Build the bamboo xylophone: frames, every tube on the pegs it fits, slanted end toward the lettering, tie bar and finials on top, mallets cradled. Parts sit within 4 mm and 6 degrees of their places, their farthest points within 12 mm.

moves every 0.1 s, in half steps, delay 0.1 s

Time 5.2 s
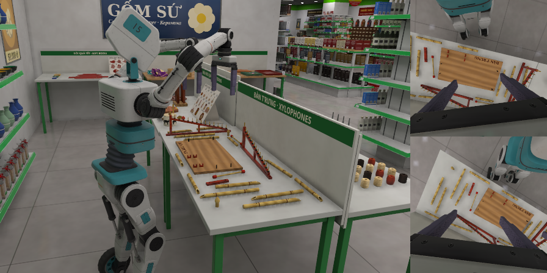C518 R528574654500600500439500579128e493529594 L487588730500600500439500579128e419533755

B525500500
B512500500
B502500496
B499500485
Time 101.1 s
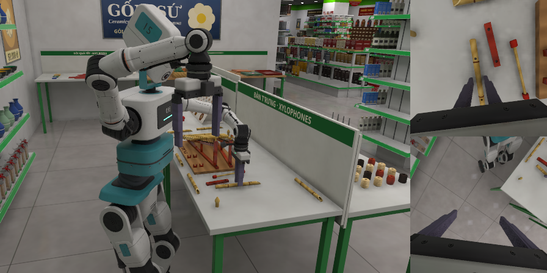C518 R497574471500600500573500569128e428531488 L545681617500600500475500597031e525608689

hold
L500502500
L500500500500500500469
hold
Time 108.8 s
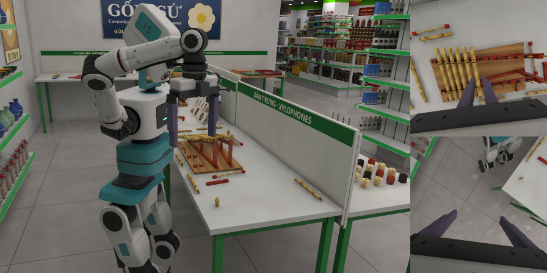C518 R491574467500600500576500565128e423531488 L518634718500600500522500403022e445581732

R497500499 L502500499 B500500449
R497500499 B500500441
L501500497 B500500434
B500500429
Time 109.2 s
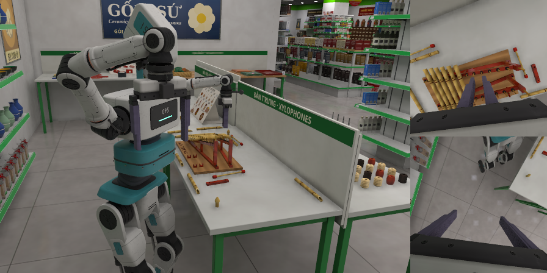C518 R466574458500600500586500551128e402531491 L537634700500600500505500400022e468581727

B500500425
B500500423
R497500499 B500500424
B500500427
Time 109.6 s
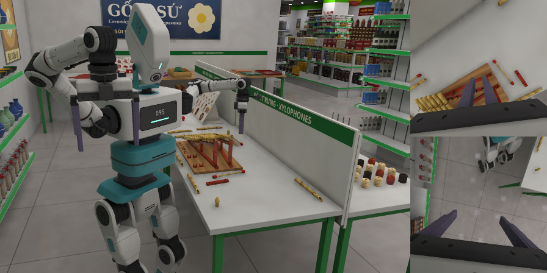C518 R431574453500600500595499530128e377531500 L556634672500600500482500402022e496581715

R500500500 B500500431
B500500437
B500500445
B500500454
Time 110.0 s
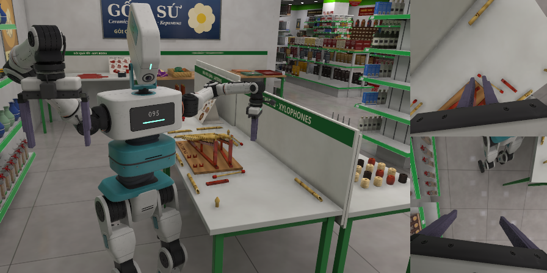C518 R402574456501600500599499511128e358531512 L567634646500600500463500407022e516581699

R503500501 L501500502 B500500464
B500500476
L499500503 B500500488
R503500501 L499500503
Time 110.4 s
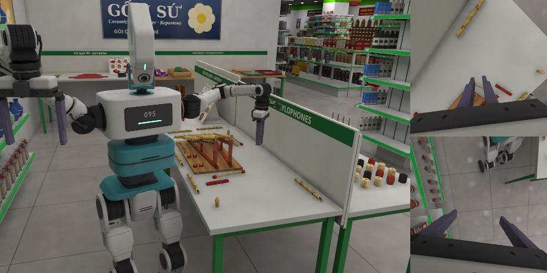C518 R390574458500600500600500503128e351531518 L570634635500600500456500410022e523581692

hold
hold
hold
L502500499500498500506
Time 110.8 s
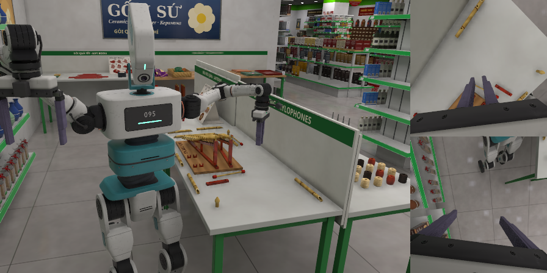C518 R391574458500600500600500503128e351531517 L570634635500600500456500410022e523581692

L509506495500490500500
L520512491498478501500
L537522483498458501500
L555532475496438500500
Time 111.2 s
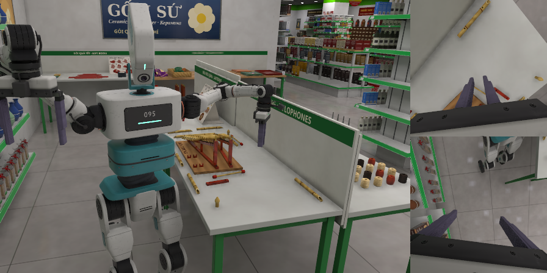C518 R390574458500600500600500503128e351531517 L574637633500600499473499404028e526580690

L565540469496424500500
L572542465495416499500
L575544465496414498500e548508463
L576542467495416496500e545514462
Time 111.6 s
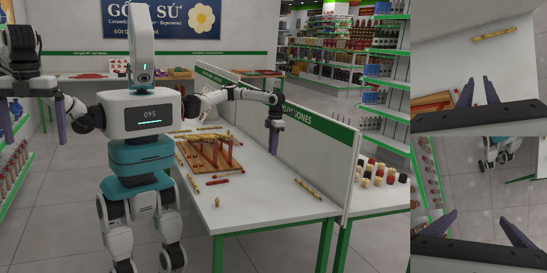C518 R390574458500600500600500503128e351531517 L590646626501600496533496406028e537581683

L575542465495416496500
L576544467495414496500
L578544466497414495500
L578542466498414492500
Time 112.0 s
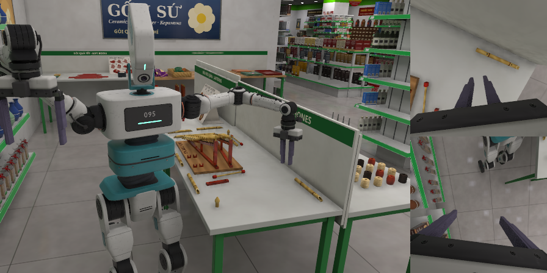C518 R390574458500600500600500503128e351531517 L606656618506600495583493445028e547583672

L576542467498414492500
L575544470499416494500
L570548473500422493500
L562550475500430493500
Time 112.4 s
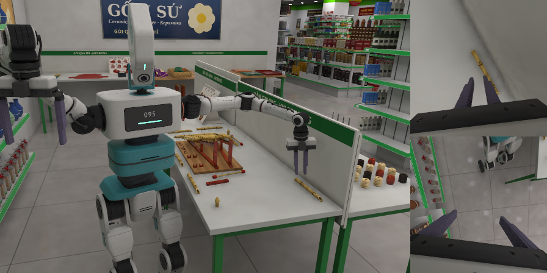C518 R391574458500600500600500503128e351531518 L622666612511599501599489504028e556588657

L541544483500454496500
L520534491501478497500
L508518498501492497500
hold
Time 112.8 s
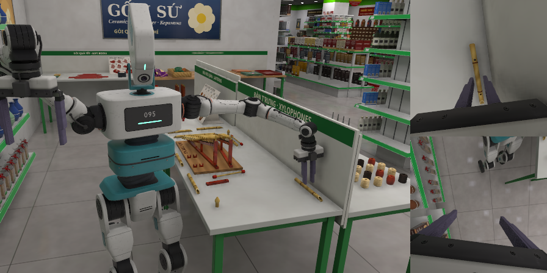C518 R391574458500600500600500503128e351531517 L628673609513599504595487527028e559591649

hold
L500508500
L501520497
L501532497
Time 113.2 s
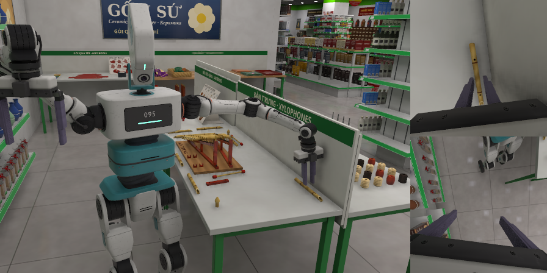C518 R390574458500600500600500503128e351531517 L628675609513599504595486527028e559592649

L500536500
L500530500
L500520500
L500510500
